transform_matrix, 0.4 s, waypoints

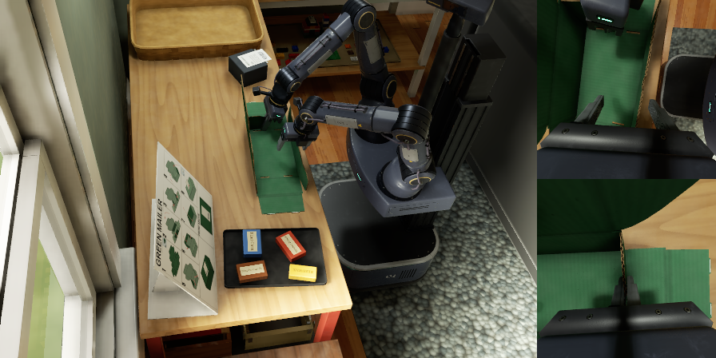R 510 -119 758, 32 0 -95, -2 -100 0, 2. L 447 43 812, 14 -26 -96, -99 -2 -14, 80. Base. Camera 858 1285 2152, -17 -63 -76, -98 19 6
right matrix: 0.946 -0.016 0.325 0.510 -0.017 -1.000 -0.002 -0.119 0.325 -0.004 -0.946 0.758; gripper: 0.002
left matrix: -0.014 -0.991 0.136 0.447 -0.967 -0.021 -0.255 0.043 0.256 -0.135 -0.957 0.812; gripper: 0.080
base: 0.000 0.000 0.000

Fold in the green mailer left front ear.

right matrix: 0.955 -0.014 0.296 0.508 -0.014 -1.000 -0.001 -0.120 0.296 -0.003 -0.955 0.746; gripper: 0.000
left matrix: -0.045 -0.996 0.082 0.426 -0.965 0.022 -0.261 0.078 0.258 -0.091 -0.962 0.838; gripper: 0.070
